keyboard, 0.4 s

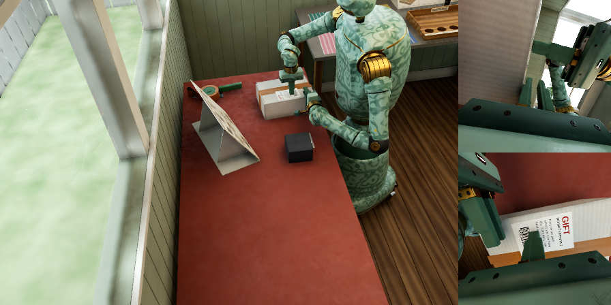R 181 1235 1668, 1 100 -9, -98 0 -17, 0. L 249 1227 1658, -17 -1 99, -1 -100 -2, 12. Base. Camera 1353, -8 70 71, 99 11 0

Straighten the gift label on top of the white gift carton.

R> d16 w3 L> z2
